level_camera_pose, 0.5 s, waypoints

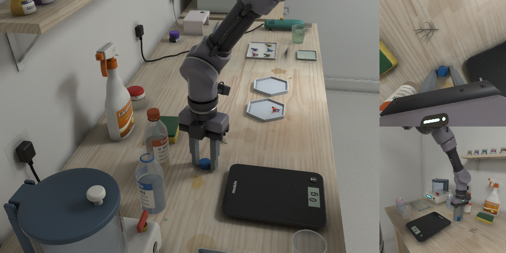R 11 610 730, 0 100 0, 89 0 -45, 40. Camera 626, -3 57 82, 100 4 0
R503652433500600500589500455040

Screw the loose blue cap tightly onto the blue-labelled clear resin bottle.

R503653433500600500589500455000
